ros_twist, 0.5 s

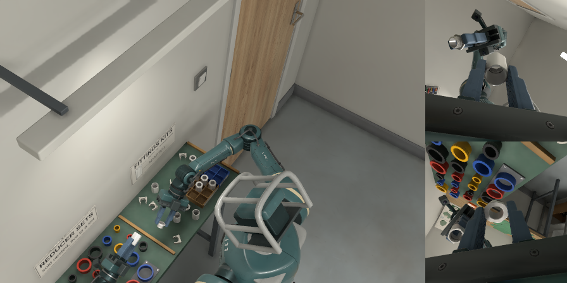R 415 10 172, 1 68 -73, -71 -51 -49, 30. L 443 150 199, -1 -94 34, 19 33 92, 29. Base. Camera -111 683 1764, 29 -55 -78, -83 -55 8

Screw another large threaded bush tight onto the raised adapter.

right_twist: {linear: {x: 0.039, y: 0.095, z: 0.082}, angular: {x: 0.71, y: 0.00, z: 0.00}}
right_gripper: {position: 0.025}
left_twist: {linear: {x: 0.000, y: 0.000, z: 0.000}, angular: {x: 0.00, y: 0.00, z: 0.00}}
left_gripper: {position: 0.024}
cmd_vel: {linear: {x: 0.000, y: 0.000}, angular: {z: 0.000}}
